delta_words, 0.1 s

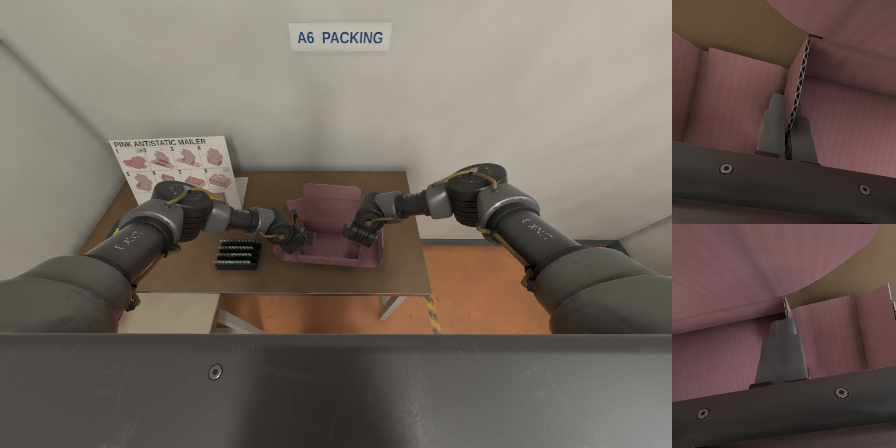R 83 738 434, 4 86 51, 100 0 -8, 0. L -126 797 443, 4 86 51, 100 0 -8, 2. Base. Head 0 58. Camera 1619, 0 84 54, 100 0 0

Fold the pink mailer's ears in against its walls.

R right 2 up 15 away 1 tipnear 1 open 40 L left 2 down 10 away 1 tipaway 2 close 2 B500500500
